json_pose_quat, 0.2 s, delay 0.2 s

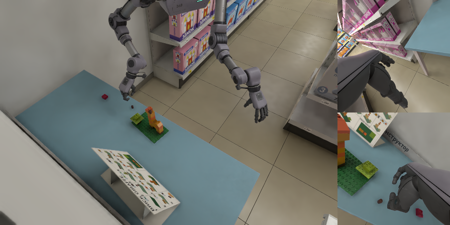R 177 -456 124, 0 0 -100, 49 -87 0, 12, tips 15 27 108, 23 65 109, 5 43 74, -11 40 66, -27 37 59. L 621 139 162, 0 0 -100, -100 0 0, 96, tips 15 12 123, 26 -105 124, 5 -106 125, -16 -106 122, -40 -102 103. Base. Camera 1127 -544 1121, -58 21 -79, 39 92 -4
{"right": {"position": [0.177, -0.456, 0.124], "rotation": [0.000, 0.967, 0.253, -0.002], "gripper": 0.012, "thumb": [0.015, 0.027, 0.108], "index": [0.023, 0.065, 0.109], "middle": [0.005, 0.043, 0.074], "ring": [-0.011, 0.040, 0.066], "little": [-0.027, 0.037, 0.059]}, "left": {"position": [0.621, 0.139, 0.162], "rotation": [0.001, 0.707, -0.707, 0.000], "gripper": 0.096, "thumb": [0.015, 0.012, 0.123], "index": [0.026, -0.105, 0.124], "middle": [0.005, -0.106, 0.125], "ring": [-0.016, -0.106, 0.122], "little": [-0.040, -0.102, 0.103]}, "base": [0.000, 0.000, 0.000]}

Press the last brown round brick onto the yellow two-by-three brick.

{"right": {"position": [0.161, -0.461, 0.058], "rotation": [0.000, 0.966, 0.259, -0.002], "thumb": [0.015, 0.026, 0.108], "middle": [0.005, 0.044, 0.074], "ring": [-0.012, 0.040, 0.065]}, "left": {"position": [0.621, 0.140, 0.162], "rotation": [0.000, 0.707, -0.707, 0.000]}}
